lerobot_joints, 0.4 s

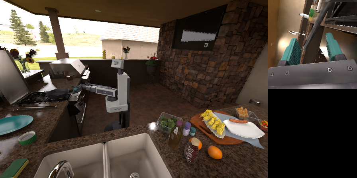R joints 35 70 70 -90 101 -27, 568 -144 967, 41 91 0, 42 -19 -89, 56. Torso joints 496. Base. Camera 167 1333 1592, -29 -87 -40, -95 30 4
{"j1.pos": 35.0, "j2.pos": 70.2, "j3.pos": 70.2, "j4.pos": -89.9, "j5.pos": 100.7, "j6.pos": -27.2, "grip.pos": 59, "t1.pos": 496.5, "forward.pos": 0.0, "left.pos": 0.0, "turn_left.pos": 0.0}

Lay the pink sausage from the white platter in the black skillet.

{"j1.pos": 35.0, "j2.pos": 70.2, "j3.pos": 70.2, "j4.pos": -90.2, "j5.pos": 100.7, "j6.pos": -27.3, "grip.pos": 59, "t1.pos": 522.2, "forward.pos": -0.1, "left.pos": 0.0, "turn_left.pos": 0.0}
